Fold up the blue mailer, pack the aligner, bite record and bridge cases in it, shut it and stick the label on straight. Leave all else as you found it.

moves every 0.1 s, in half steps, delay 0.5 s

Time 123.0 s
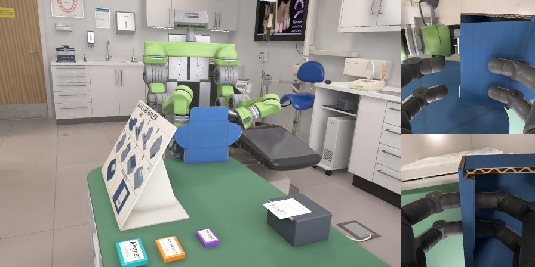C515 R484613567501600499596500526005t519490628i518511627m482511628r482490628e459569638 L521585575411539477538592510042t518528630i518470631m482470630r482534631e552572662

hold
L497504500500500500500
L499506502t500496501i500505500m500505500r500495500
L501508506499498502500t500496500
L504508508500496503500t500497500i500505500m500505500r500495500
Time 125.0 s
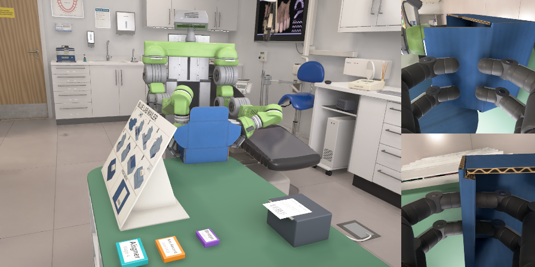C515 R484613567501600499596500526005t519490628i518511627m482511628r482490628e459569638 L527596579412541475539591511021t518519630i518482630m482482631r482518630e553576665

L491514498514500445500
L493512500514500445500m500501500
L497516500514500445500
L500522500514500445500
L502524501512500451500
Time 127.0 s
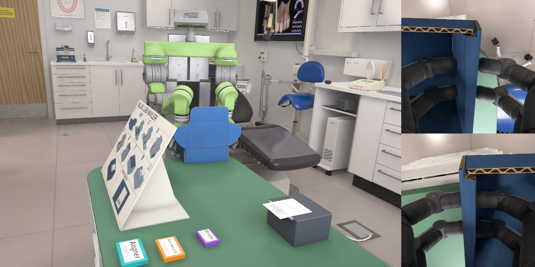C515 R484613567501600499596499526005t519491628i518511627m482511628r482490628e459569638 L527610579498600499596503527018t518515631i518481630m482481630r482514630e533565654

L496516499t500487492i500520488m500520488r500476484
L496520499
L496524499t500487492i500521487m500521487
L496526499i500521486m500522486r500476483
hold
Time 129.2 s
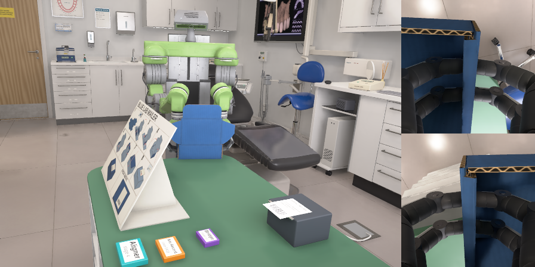C515 R479613582500600500599500511005t519491628i518511628m482511629r482490629e454572652 L524611587500600499599500512005t518510628i518489627m482489627r482510628e532568661

B513496508
B523493514
B531490519
B539487523
B545486527
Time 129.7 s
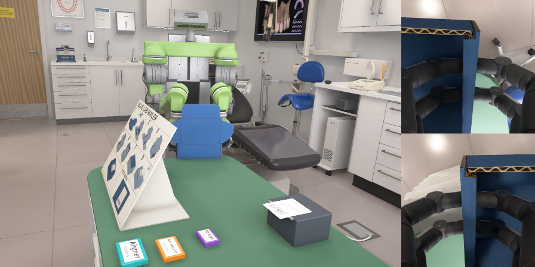C515 R478613582500600500599500511005t519491628i518511628m482511629r482490629e454572652 L524611587500600499599500512005t519510628i518489627m482489627r482510628e532568661

B550485530
B553484532
B555483534
L497502500 B555483534
Ri500477482r500526480 B553484532
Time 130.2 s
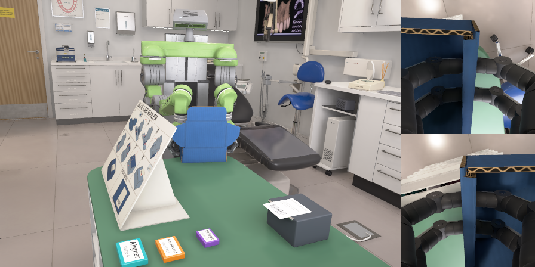C515 R485613566500600500598500518005t519491628i518511628m482511629r482490629e456572630 L529611573500600499598500519005t520510628i518489627m482489627r482510628e533568646

B549485530
B544486527
B538488523
B531490519
B523493514
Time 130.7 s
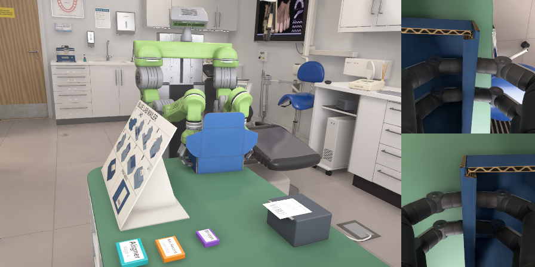C515 R500613536500600500595500530005t519491628i518511628m482511629r482490629e463571597 L543611549500600499595500531005t520510628i518489627m482489627r482510628e537568622

B513496508
Li501521484m501521485r501476481
hold
hold
hold
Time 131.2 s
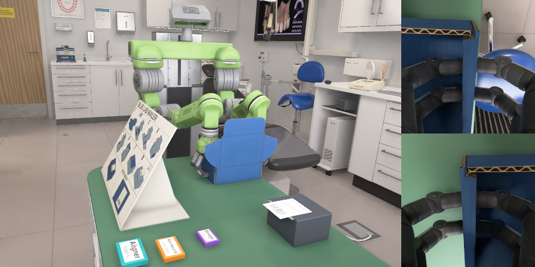C515 R513613516500600500592500539005t519491628i518511628m482511629r482490629e470571576 L555611533501600499592500539005t520510628i518489627m482489627r482510628e542568607

hold
R497500500 L491504498
R493504500 L487506500
R494506501 L488510499
R498510503 L493512500
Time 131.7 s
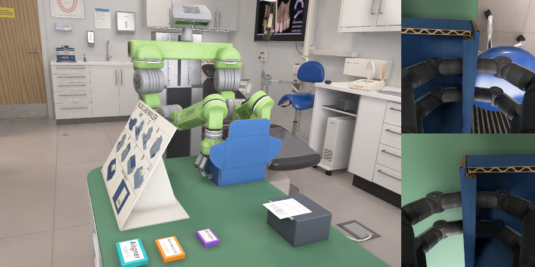C515 R514613515500600500592500539005t519491628i518511628m482511629r482490629e471572575 L556611532500600499592500540005t520510628i518489627m482489627r482510628e542568606

Lt498486490i501521485m501521486r501476482
Li501521485m501521486r501476482
Li501521484m501521485r501476481
Lt501486491i501521485m501521486r501476482
Rt500511492i500482487m500481487r500521486 Lt501488492i501517489m501517489r501480487
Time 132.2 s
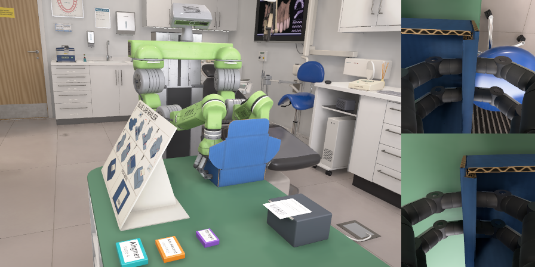C515 R513613515500600500592500540005t519491628i518512628m482511629r482490629e470572575 L555611532501600499592500540005t520510628i518489627m482489627r482510628e542568606

R499508502t500504497i500493496m500493496r500508496 L494512498502502501500t501496498i500506497m500506497r500492496
R499504502t500499500i500500501m500500501r500501500 L494506495502504501500t500501500i500500501m500500501r500499500
R500502500500500500500t500498500i500501500m500501500r500499500 L494484495499504502500t500502500i500499500m500499500r500501500e499498494
R502496501500502500500t500498500i500502500m500502500r500498500 L495458496496502499500t499503501i500498500m500498500r500501500e500492497
R500480503498502499500t500498500i500502500m500503500r500498500 L496436499492502497500t499503501i500497500m500497500r500502500e500486497
R500460503497500498500t500493501i500506501m500506501r500494501e500492500 L500430503491502498500t500504500i500496500m500496500r500503500e500478500
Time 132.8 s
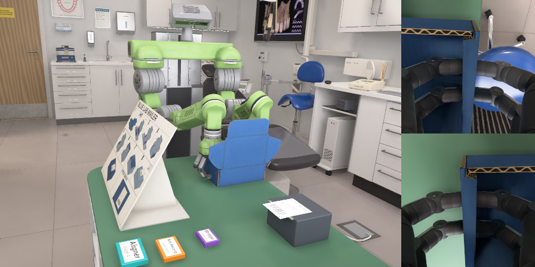C515 R513613515500600500592500540005t519491628i518512628m482511629r482490629e470572575 L555611532501600499592500540005t517511628i518489627m482489627r482510628e542568606

R500440503494500498500t500490502i500510502m500509501r500491501 L513450510491500498500t500502500r500503500
R497430500492500497500t500490502i500510502r500490501 L523472512491500496500t501501500i500496501m500496501r500505501
R485440496491500496500t500495501i500509501m500505500r500492500 L518498509t501502501i500496502m500496502r500505501
R475462494490500497500t500500501i500502500m500503500r500495500 L506518505t501503501i500496502m500496502r500505501
R480492493492500497500i500499500r500501500e493498502 L499522502t501504501i500497502m500497502r500503501e502530494
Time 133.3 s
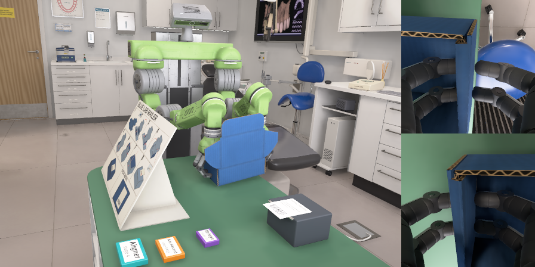C515 R513609514501600499592499539014t519486629i518515629m482515629r482486629e470571575 L555600531502600494593500538013t516515629i518486627m482486628r482513628e542565606

R492516497t500503499i500500501m500499500r500502500 L497516500t501503501r500502501
R499520502t500504498i500498499m500497499r500502499 L500510500
R500516503t500508496i500491496m500491496r500508496 L502508501
Rt500506498m500492497r500507497 Li500499502
Ri500494498 Li500499502
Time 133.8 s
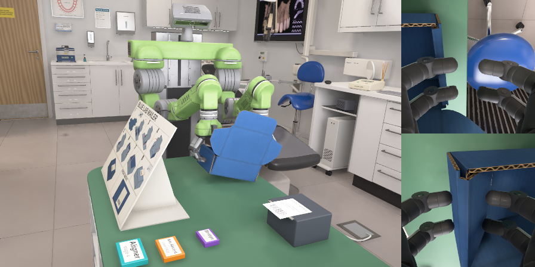C515 R510597513505599491592499539032t519477631i518525630m482524630r482475630e468566577 L558600533504599490593500538022t518519630i518481629m482480630r482520630e542569608

Rt500503500i500496500m500497500r500504500
Rt500504499i500496500m500496499r500505499
R502500501t500505498i500494499m500495499r500506498 Li500498503
Rt500504499i500496500m500498500r500504499
R502502501t500502501i500500501m500502502r500501500 L500508503
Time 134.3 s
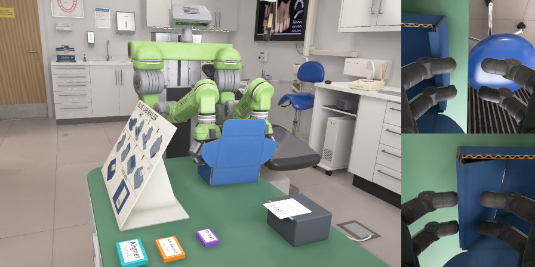C515 R510600513505599491592499539020t519483629i518519628m482516627r482482628e467568577 L558600532503599490593501538025t518521630i518480629m482480630r482520630e543570607

R502504501t500500501i500502502m500504503r500499501 L500512503i500497503
R503506502i500503502m500504503
Rm500503501r500499500
Ri500502501m500503501 Li500498503
Rt500501500r500499500
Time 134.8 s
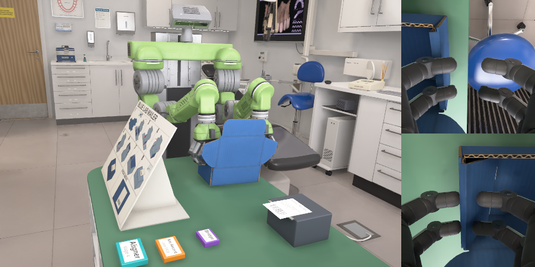C515 R510600513505599491592499539015t519486629i518517629m482512627r482484628e467568577 L558600532503599490593501538025t518521631i518480630m482480630r482520630e543570607

Rr500499501
Rt500501500i500501500m500501500
Li500498504
Rm500501500
hold
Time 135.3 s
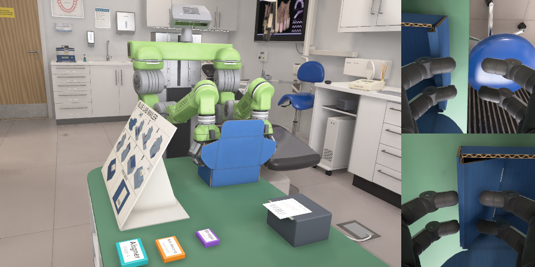C515 R510601513505599491592499539020t519484631i518520630m482517630r482482629e467569577 L558600532503599490593501538026t518521631i518479630m482480630r482520630e543570607

R502502501 L502516501
R502506501 L502520501
hold
hold
R502502501 Li500499503
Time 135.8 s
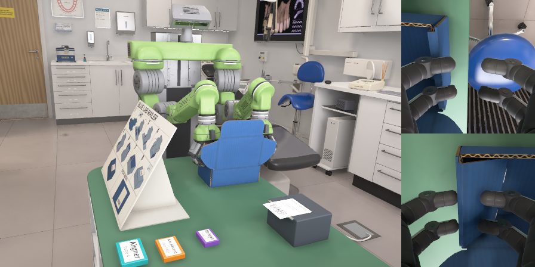C515 R510601513505599491592499539022t519483631i518521630m482519630r482481630e467569577 L558600532503599490593501538026t518521631i518479631m482480630r482520630e543570607

Rr500499500
hold
hold
R503500500478502493500t500501499 L502518504
R503498500456504485500t500501500
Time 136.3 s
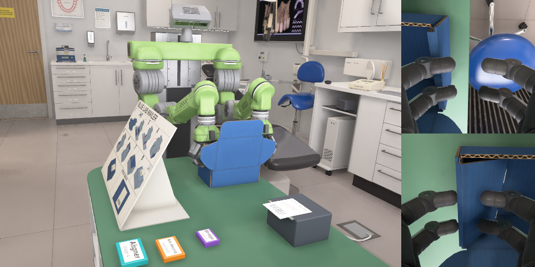C515 R510602513505599491592499539022t519483631i518521630m482519630r482481630e467569577 L558600532502599490593502538026t518521631i518479630m482480630r482520630e543570607

R502496501449506482500t500499500i500501500m500501500
R502498501449506482500r500501500
R500500503450504483500 Li500499504
R499502504454502485500
R499504504454500485500t500501500
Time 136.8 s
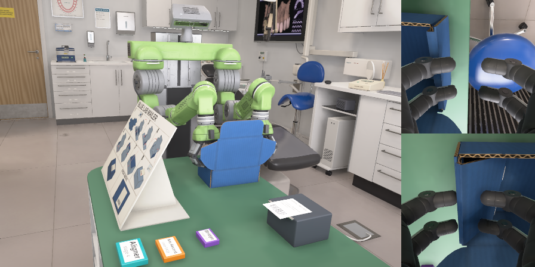C515 R510601512511596475593500538023t519482631i518521630m482519630r482480630e464578583 L558600532502599490593502538026t518521631i518479630m482480630r482520630e543570607

R498504503458500486500
R498502503473500492500t500502500
hold
Ri500499500
R501500498498500499500
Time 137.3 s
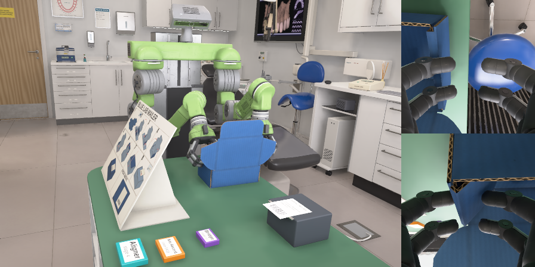C515 R510601512524573436594500535025t519481631i518522630m482520630r482481630e454598599 L558600532502599490592502538026t518521631i518479631m482480630r482520630e543570607

hold
hold
R500500500t499500499i500500501m500498500r500502500 L501508498501502496500i500499503
R498500499m500495500r500504500 L500498493501504496500
R498500499t500499499r500504500 L497490488501504496500
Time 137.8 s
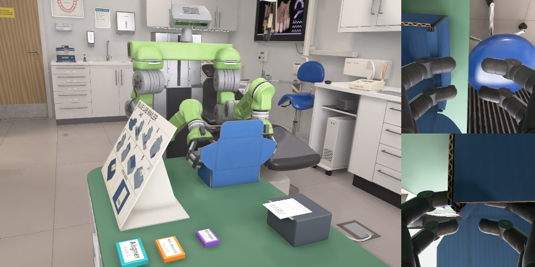C515 R510600512527564428593500536025t519482631i518522630m482520630r482481630e450603604 L558600532502599490592502538026t518521631i518479631m482480630r482520630e543570607

R497498500m500495501r500504501 L491484488500504497500
R494498501m500495501r500504501 L483486492i500499500
Rm500495500r500505500 L479494494i500500497
R496500502i500500499m500494499r500505499 L482504497
R497500500m500494499r500505499 L490508497
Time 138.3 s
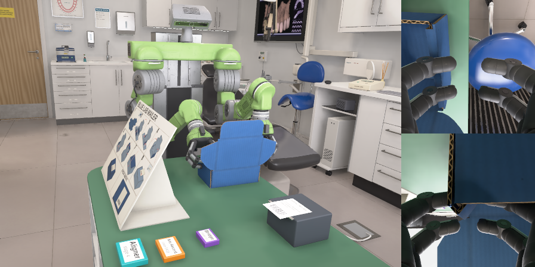C515 R510601511527564428593500536026t518481631i518523631m482516630r482484630e450603604 L558599531503600491593501536026t518521631i518479633m482480630r482520630e543569605

R497500500m500495500r500505500 L494506498
Rm500496500r500504500 L497502500
Rt500502500m500499500r500502500 Li500499501
Rt500508497i500490496m500491494r500508495
Rt500511494i500483492m500486489r500514490
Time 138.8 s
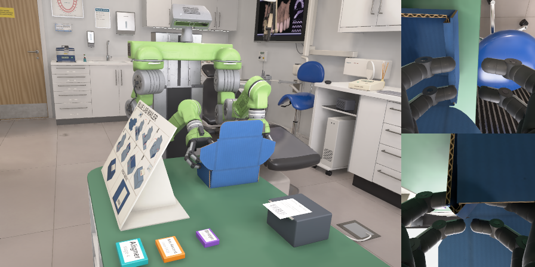C515 R509601511527564428593500536027t519480630i518523631m482508630r482490630e450603605 L554599529503599490594500535026t518521631i518479630m482479630r482520630e541568604

Rt500510495i500485493m500487491r500513491 Li500499502
Rt500508497i500490496m500485491r500515491 Li500498502
Rt500508497i500493498m500483490r500516490
Rt500509496i500491497m500481487r500519488 Li500496502
Rt500511494i500488494m500478484r500522484
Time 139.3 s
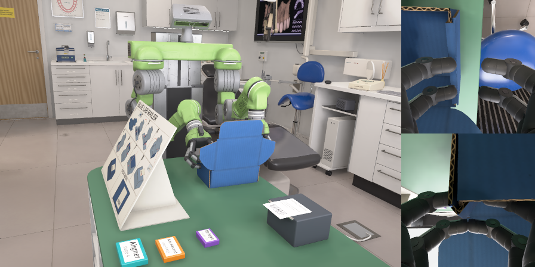C515 R508601511527564428593500535015t519486629i518517628m482505630r482493630e450603605 L554599528503599490594500535025t518521631i518480630m482479630r482520630e541568604

Rt500511493i500487493m500477482r500523483 Li500496503
Rt500512491i500484490m500475479r500525479 Li500495503
Rt499514490i500482488m500473476r500528477
Rt499514489i500481487m500472474r500529475 Li500495503
Rt499517488i500478486m500470475r500530475
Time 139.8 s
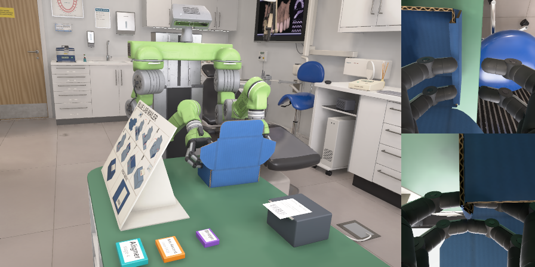C515 R508601511527564428593500536006t519490628i518512627m482505630r482493630e450603605 L554599528503599490594500535024t518521631i518481630m482479630r482520630e541568604

Li500494503
Rt501517488
Ri500477484m500470473
R502500501502500501500 Li500494503
R502500501508500503500t500518486i500476483m500469473r500532473 L499504502
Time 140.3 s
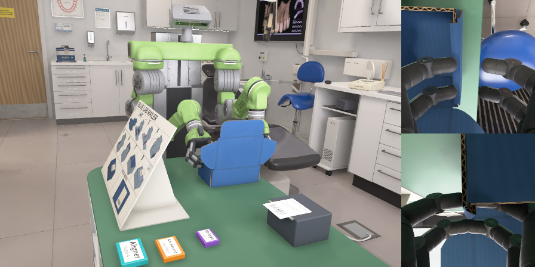C515 R508601511527564428593500535005t517491628i518511627m482504630r482494630e450603605 L554599529503599490594500535024t518521631i518480630m482479630r482520630e541568604

R502502501512500504500 L499506502
R502504501515500504500 L499508502i500494504
R500506500516500505500 L500510503i500493504
R501508498515500506500 L502512501
R501510498517500508500t501519483i500475480r500533472 L500514500
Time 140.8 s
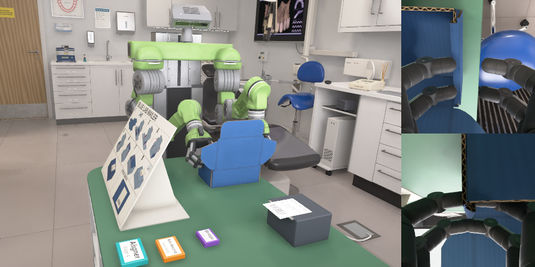C515 R508601511526566430593500536004t518492629i518511629m482503631r482494631e451602604 L554599529503599490594500535025t518521631i518480630m482479630r482520630e541568604

R501512498517500508500 L499516502i500493505
R501514498517500508500 Li500493506
hold
Rt501520482i499475478r500533473 L502516501i500492507
hold
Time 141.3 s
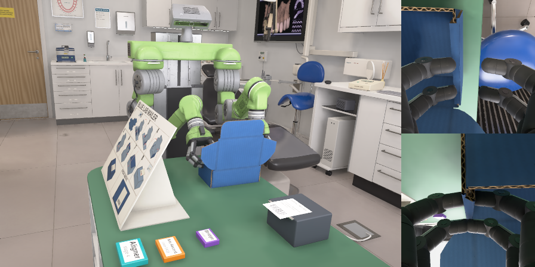C515 R509601511524575438593500536003t517491631i518511631m482504630r482494631e454598599 L554599529503599490594501535025t518521631i518480629m482479630r482520630e541568604

Li500491507
Li500491508
hold
hold
Li500490508
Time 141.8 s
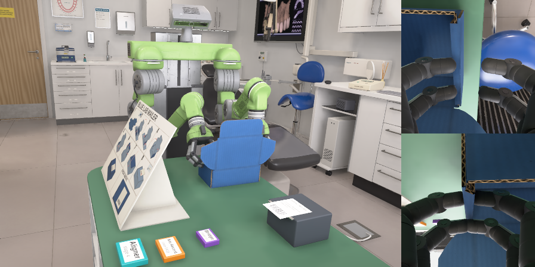C515 R508601511523578442593500536003t518492631i518511631m482504630r482494630e455596597 L554599528502599490594501535025t518521631i518480628m482480630r482520630e541569604

Li500490508
Li500490509
R501516498t500519484i499477481m500471477r500531476
R501516498509502504500t500516486i499481485m500475481r500528481
R501518498514502505500t500513488i499484488m500478485r500525484
R502520497515500506500t499512490i499487490m500480488r500522487 Li500489508
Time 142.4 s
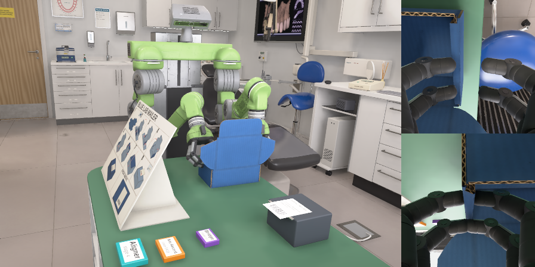C515 R508601511523578442593500536003t519492631i518511631m482504630r482494630e455596597 L554599528502599490594501535025t518521631i518479629m482479630r482520630e542568604

R502522497515500506500t499511491i499488492m500481490r500521489
R502522497515502506500t500510492i499490492m500482491r500519490
R501522496514502505500t500509492i499491493m500483492r500518491 Li500488508
R501522496512500504500i499491494m500484493r500517492
Rt500508494i500490493
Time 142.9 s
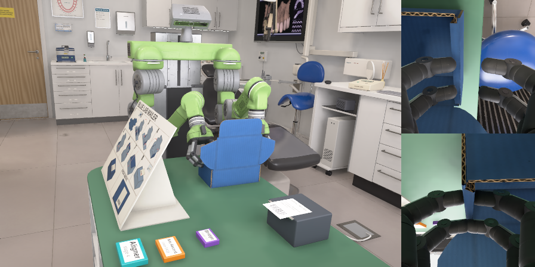C515 R508601511521580444593500536004t519491631i518511631m482504630r482494630e457594595 L554599529502599490594501535025t518521631i518480630m482479630r482520630e542568604

Ri500491493r500516493
Rm500485493 Li500488508
Rt500505496i500494495m500489495r500512495
R502520497503502502500t500502499i500498499m500496499r500504499
R501518498t500499500i500500501m500500501r500500501
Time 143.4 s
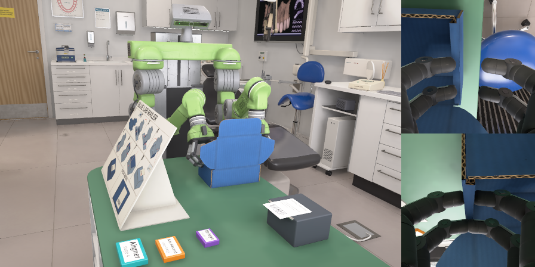C515 R508601511520584450593499536005t518491631i518512631m482505630r482495630e458591593 L554599529502599490594501535026t518521631i518479630m482479630r482520630e542568604

R501514498502500501500t500499500i500501501m500501501r500500501
R501512498t500498500i500502500m500502501r500499501
R501508498499500502500t500498499i500503499m500503500r500498500 Li500487508
R501506498t500494499i500506499m500509501r500492500
R501504498497500500500t500490499i500510499m500517501r500485500
R500500500t500490500i500510500m500522502r500486501 L499516502
R500496500498500499500i500505500m500515502 L499506502
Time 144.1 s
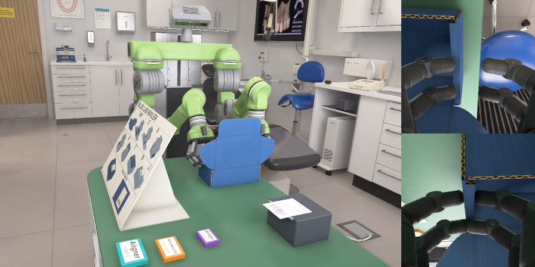C515 R508601511520584449593499536008t519489632i518513632m482505629r482493630e458592593 L554599529502599490594501535026t518521631i518479630m482479630r482520630e542568604

R500490500t500498500i500501500m500504501 L499494502
R499474504506500502500i500499500m500498500e514488481 L499484502
R497456510518500506500m500497500 L499472502i500505496
R494448511532500511500m500498500 L500470503i500511493
R493452510538500513500 L500474503
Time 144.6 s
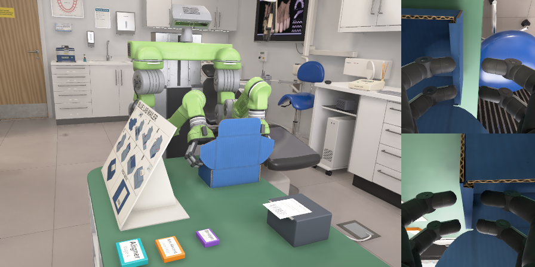C515 R509601511520583448593500536030t519478631i518524631m482524630r482479630e457593594 L554599529502599490594501535026t518521631i518479631m482479630r482520630e542568604

R495470504524500508500e519448464 L499486502i500505497
R499490502508500503500e509488484 L499496502
Re502502497
hold
hold
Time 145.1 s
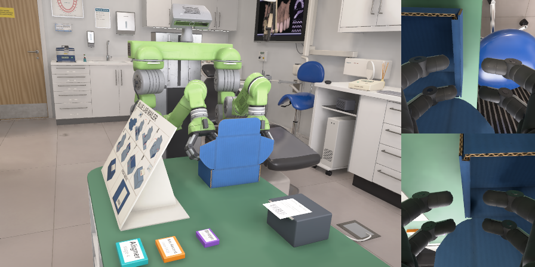C515 R508592513515591462593500536030t519477631i518523631m482523631r482477631e463578585 L554593529503599490594500535029t518521631i518476633m482479630r482520630e541563604

R499500502
hold
L500500500
hold
L500500503
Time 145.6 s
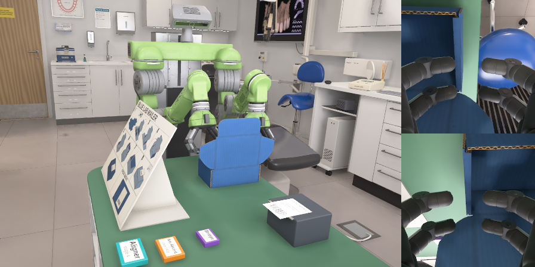C515 R507590513512594468593500535030t519477631i518523631m482523631r482477631e464577584 L554592529503599490594500535026t518521631i518479631m482479630r482520630e541563604

hold
hold
R499496502 L499496502
R499488502e501492498 L499488502e500492497
R500478503e501482498 L499478502e501482498
R500468503e502472497 L499470502e501472496
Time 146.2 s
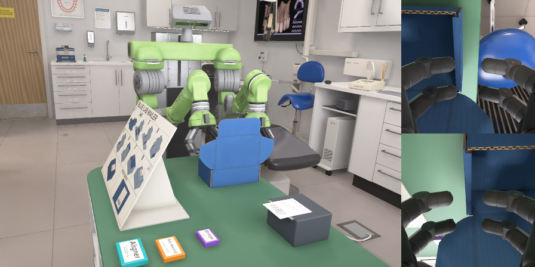C515 R507590513512594468593500536030t519477631i518523631m482523631r482477631e464577584 L554593528503599490594500535026t518521631i518479631m482479630r482520630e541563604

R500460503e502464497 L500460503e501464496
R499454502e502458497 L500454503e501458496
R499454502e501458498 L499454502e501456498
R499458502e501458498 L499458502e501458498
R499458502e501458498 L500456503e501458498
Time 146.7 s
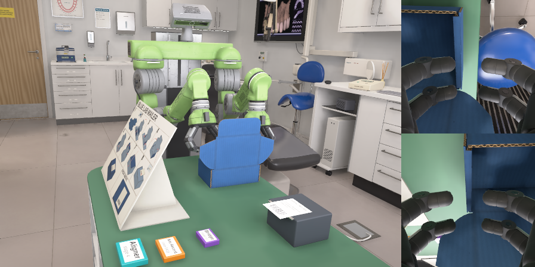C515 R507587513512594468593500536030t519477631i518523631m482523631r482477631e464573583 L554589528503599490594500535026t518521631i518479631m482479630r482520630e541559604

R499456502e501458498 L500456503e501458498
R500456503e501458498 L499458502e500458497
R500458503e501458498 L499458502e500460497
R499456502e501458498 L499456502e500458497
R499454502e501456498 L500454503e501456498
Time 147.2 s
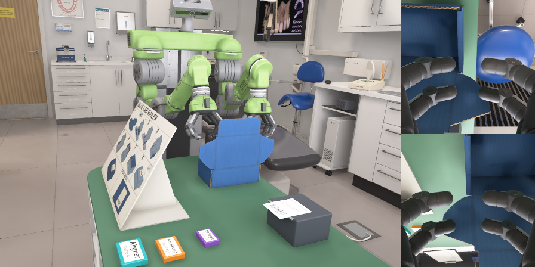C515 R507575513512594468593500536030t519477631i518523631m482523631r482477631e464561583 L554577528503599490594500535026t518521631i518479631m482479630r482520630e541547603

R499456502e501456498 L500456503e501458498
R500456503e501458498 L500456503e501458498
R500456503e501460498 L499458502e500458497
R499458502e501460498 L499458502e500458497
R499460502e501460498 L499458502e500460497
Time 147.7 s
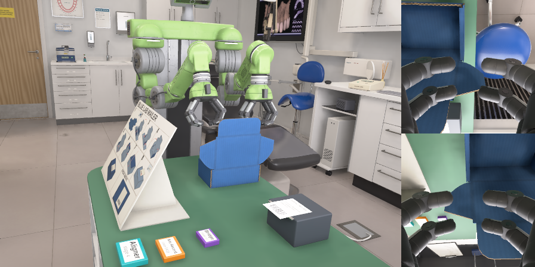C515 R507563513512594468593500536030t519477631i518523631m482523631r482477631e464549583 L554565528503599490594500535026t518521631i518479631m482479630r482520630e541535603

R499460502e501460498 L500460503e501462498
R500458503e501460498 L499460504e501462498
R500458503e501462498 L499460504e500462497
R499460502e501462498 L499460502e501462496
R499462502e501462498 L499460502e501462496
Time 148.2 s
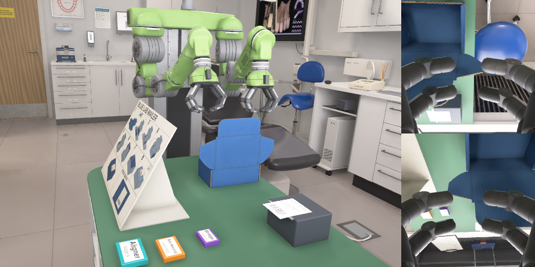C515 R507551513512594468593500536030t519477631i518523631m482523631r482477631e464537583 L554554528503599490594500535026t518521631i518479631m482479630r482520630e541523603

R499464502e501464498 L499462502e500464497
R500470503e500470500 L500470503e501470498
R499480504e502478501 L500480503e501478498
R500488503
hold
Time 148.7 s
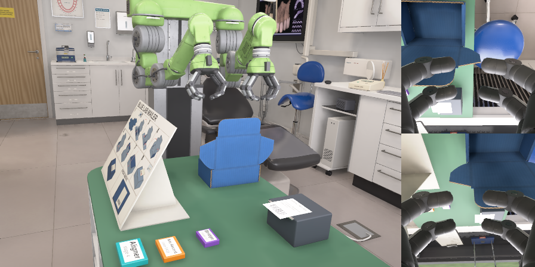C515 R507540513512594468593500536030t519477631i518523631m482523631r482477631e464526583 L554543528503599490594500535026t518521631i518479631m482479630r482520630e541513603

R499498502
L499496502
hold
hold
Lt500504505i500496504m500495505r500505505
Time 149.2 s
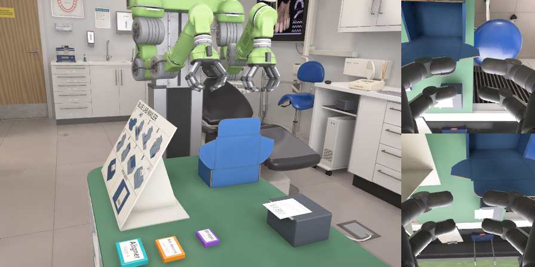C515 R508535513512594468593500535030t519477631i518523631m482523631r482477631e464522583 L554538528503599490594500535026t518521631i518479631m482479630r482520630e541508604

Lt500518513i500482513m500481514r500519514
Lt500537517i500463517m500462517r500538517
Lt500544510i500460511m500460511r500540511
Lt500528503i500468502m500468502r500532502
Lt500516498i500482498m500482498r500518498
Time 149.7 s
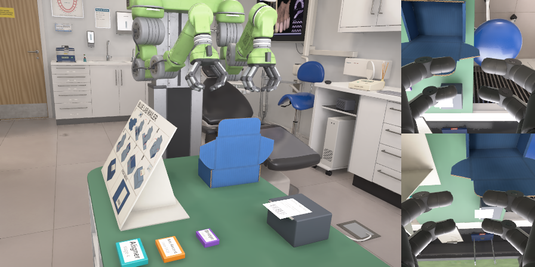C515 R507535513512594468593500536030t519477631i518523631m482523631r482477631e464522584 L554537528503599490594500535028t518522632i518478632m482478632r482522632e541508604

Lm500492498
hold
hold
Rt500496504i500504504m500504504r500496504
Rt500483513i500517513m500517513r500482513
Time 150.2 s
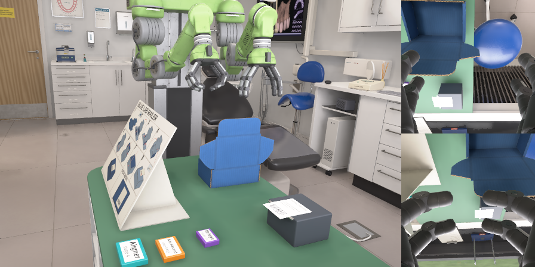C515 R507535513512594468593500536030t519477631i518523631m482523631r482477631e464522584 L554537528503599490594500535125t518570648i518429647m482429648r482571647e541508604

Rt500465516i500536516m500536516r500464516
Rt500459510i500539511m500539511r500461511
Rt500471503i500531503m500531503r500469503
Rt500484499i500517499m500517499r500483499
hold
